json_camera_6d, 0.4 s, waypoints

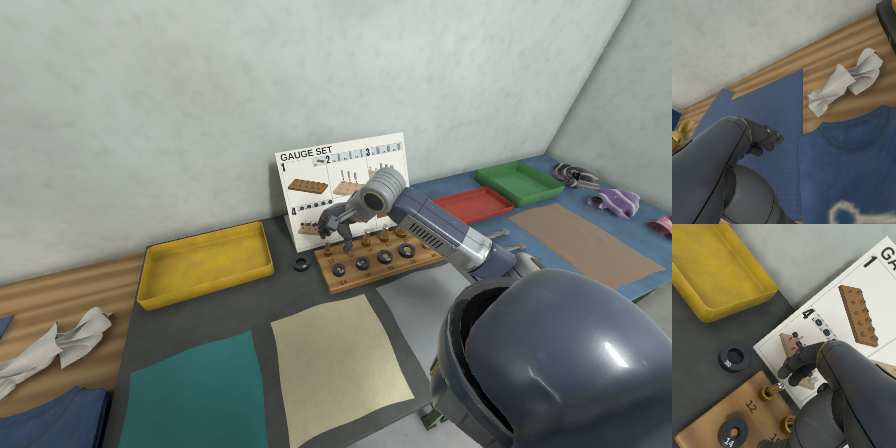R -1 45 672, 0 75 66, -67 -49 55, 65, tips 14 7 124, 24 87 125, 7 87 125, -10 40 66, -21 39 60. L -556 316 211, 0 75 66, 72 46 -52, 96, tips 15 12 123, 21 -106 124, 4 -106 125, -13 -107 122, -28 -104 102. Base. Head -34 41. Camera 600, 0 -75 -66
{"right": {"position": [-0.001, 0.045, 0.672], "rotation": [-0.738, 0.448, -0.504, -0.674, -0.487, 0.555], "gripper": 0.065, "thumb": [0.014, 0.007, 0.124], "index": [0.024, 0.087, 0.125], "middle": [0.007, 0.087, 0.125], "ring": [-0.010, 0.040, 0.066], "little": [-0.021, 0.039, 0.060]}, "left": {"position": [-0.556, 0.316, 0.211], "rotation": [0.693, -0.478, 0.540, 0.721, 0.459, -0.519], "gripper": 0.096, "thumb": [0.015, 0.012, 0.123], "index": [0.021, -0.106, 0.124], "middle": [0.004, -0.106, 0.125], "ring": [-0.013, -0.107, 0.122], "little": [-0.028, -0.104, 0.102]}, "base": [0.000, 0.000, 0.000], "head": [-0.597, 0.723]}

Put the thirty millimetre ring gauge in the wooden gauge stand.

{"right": {"position": [-0.090, 0.041, 0.692], "rotation": [-0.633, 0.511, -0.582, -0.774, -0.422, 0.472], "gripper": 0.066, "thumb": [0.015, 0.006, 0.124], "index": [0.024, 0.087, 0.125], "middle": [0.006, 0.087, 0.125], "ring": [-0.010, 0.040, 0.066], "little": [-0.021, 0.039, 0.060]}, "left": {"position": [-0.556, 0.316, 0.211], "rotation": [0.693, -0.478, 0.539, 0.721, 0.459, -0.520], "gripper": 0.096, "thumb": [0.015, 0.012, 0.123], "index": [0.021, -0.106, 0.124], "middle": [0.004, -0.106, 0.125], "ring": [-0.013, -0.107, 0.122], "little": [-0.028, -0.104, 0.102]}, "base": [0.000, 0.000, 0.000], "head": [-0.597, 0.723]}
